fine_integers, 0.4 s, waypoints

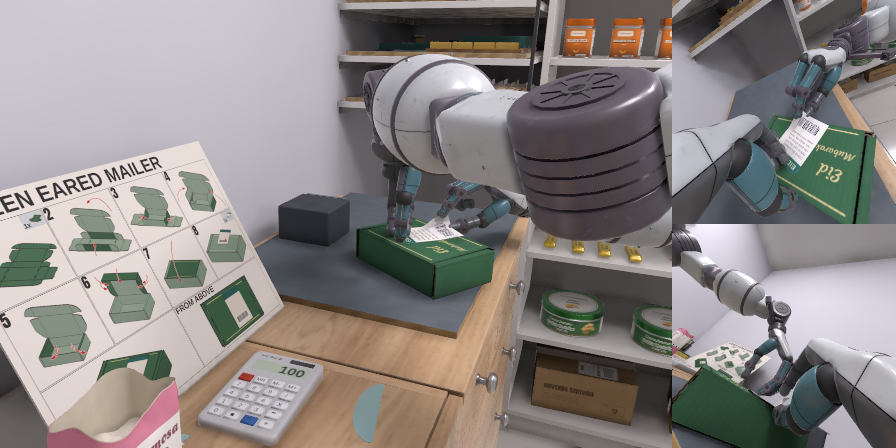R 707 -169 95, 67 57 -47, 35 31 88, 6, tips 21 38 153, 24 75 154, 8 54 91. L 765 -52 100, -6 20 -98, -31 93 20, 38, tips 22 -29 153, 30 -88 154, 6 -87 154. Base. Camera 466 859 422, 40 -86 -31, -90 -43 1
70712,-16861,9545,9836,21647,12890,619,2148,3790,15298,2391,7475,15375,825,5423,9141,76455,-5181,10011,4996,-30587,-3171,3842,2166,-2867,15324,3031,-8806,15445,567,-8692,15407,0,0,0

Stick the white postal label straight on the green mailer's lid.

70742,-16915,9612,9832,21642,12904,0,2179,4338,15220,2367,7330,15336,859,5418,8555,76479,-5177,10059,5000,-30584,-3230,3966,2164,-2877,15323,2931,-9006,15545,645,-8698,15463,-3,-2,-1
